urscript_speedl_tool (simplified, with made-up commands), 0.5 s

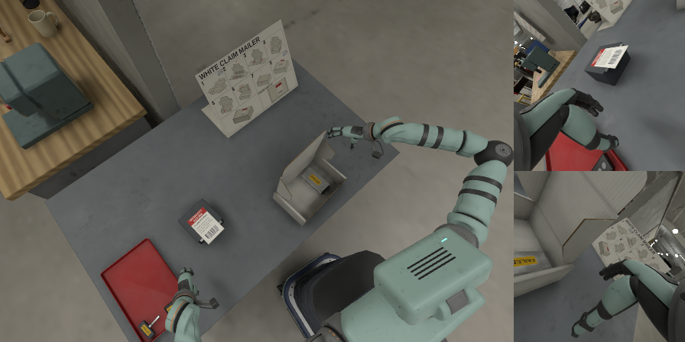R 321 958 492, -15 99 7, -89 -16 42, 81, tips 13 -11 103, 18 89 104, 4 90 105. L -204 993 -10, 7 100 -7, 43 -9 -90, 48, tips 13 -9 105, 18 -69 105, 3 -70 105. Base. Camera 1887, 0 93 36, 100 0 0

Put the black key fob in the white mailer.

right: speedl(in_tool([0.000, 0.000, 0.000, 0.00, 0.00, 0.00]), a=5)
right: rq_move(0)
right: set_thumb([0.000, 0.000, 0.000])
right: set_index([0.000, 0.000, 0.000])
right: set_middle([0.000, 0.000, 0.000])
left: speedl(in_tool([-0.180, 0.053, 0.030, 0.19, -0.02, -0.42]), a=5)
left: rq_move(103)
left: set_thumb([0.000, 0.000, 0.000])
left: set_index([0.000, 0.000, 0.000])
left: set_middle([0.000, 0.000, 0.000])
set_base([0.000, 0.000, 0.000])
